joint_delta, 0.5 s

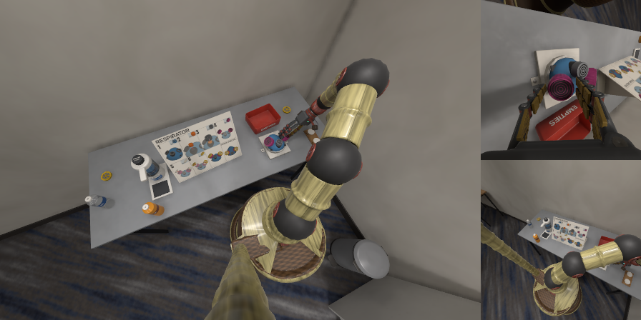R joints 39 35 30 80 27 64 -64, 499 -237 95, -6 57 -82, -9 82 57, 68. Torso joints 266. Base. Camera 36 171 935, 40 -10 -91, -25 -97 0

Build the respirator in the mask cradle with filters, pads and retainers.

R514492480489476525535500 B500500500
